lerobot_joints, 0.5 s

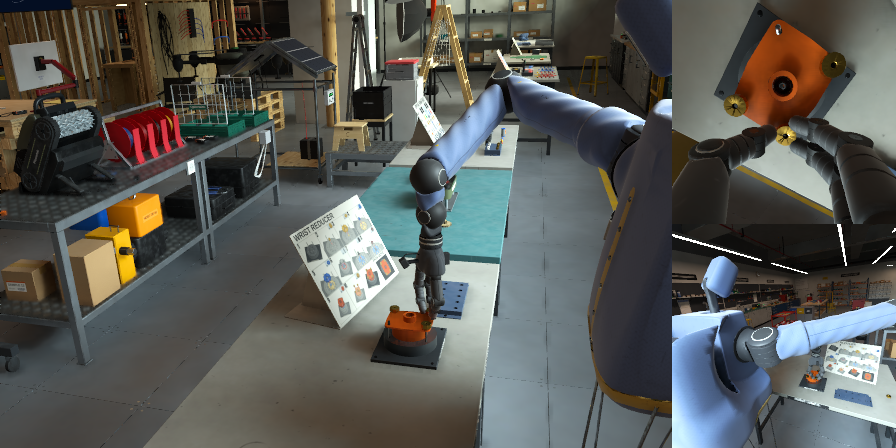R joints 108 57 -125 132 -68 -6 -140, 540 -325 102, 0 1 -100, 50 -87 -1, 15, tips 0 -20 176, 15 15 177, -15 18 178. Torso joints 772. Base. Camera 282 1134 871, 31 -89 -33, -95 -31 -5
{"j1.pos": 108.2, "j2.pos": 57.4, "j3.pos": -125.2, "j4.pos": 131.8, "j5.pos": -68.5, "j6.pos": -5.8, "j7.pos": -139.5, "grip.pos": 10, "thumb_x.pos": 0.0, "thumb_y.pos": -20.3, "thumb_z.pos": 176.5, "index_x.pos": 15.2, "index_y.pos": 15.3, "index_z.pos": 177.2, "middle_x.pos": -15.2, "middle_y.pos": 18.1, "middle_z.pos": 178.1, "t1.pos": 772.3, "forward.pos": 0.0, "left.pos": 0.0, "turn_left.pos": 0.0}

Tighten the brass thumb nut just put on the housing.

{"j1.pos": 107.3, "j2.pos": 57.6, "j3.pos": -123.9, "j4.pos": 131.7, "j5.pos": -69.3, "j6.pos": -6.1, "j7.pos": -89.2, "grip.pos": 0, "thumb_x.pos": 0.0, "thumb_y.pos": -10.1, "thumb_z.pos": 172.5, "index_x.pos": 15.2, "index_y.pos": 10.5, "index_z.pos": 175.4, "middle_x.pos": -15.2, "middle_y.pos": 9.8, "middle_z.pos": 175.2, "t1.pos": 772.3, "forward.pos": 0.0, "left.pos": 0.0, "turn_left.pos": 0.0}
